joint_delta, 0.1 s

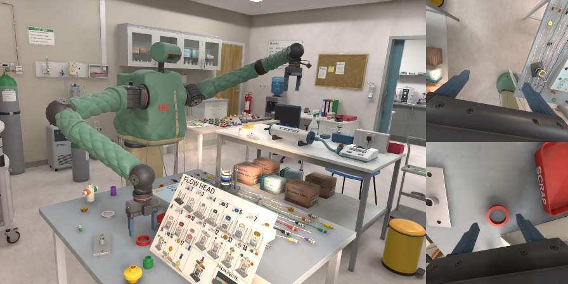R joints 87 62 -107 80 -88 70 23, 828 -591 51, 0 1 -100, 9 100 1, 77. L joints 136 57 -118 96 114 -99 34, 742 430 548, 0 0 -100, 0 -100 0, 110. Torso joints 752. Base. Camera 1728 -1133 642, -70 68 -23, 69 72 5

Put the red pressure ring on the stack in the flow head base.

R498499500498500498499493 B500500500
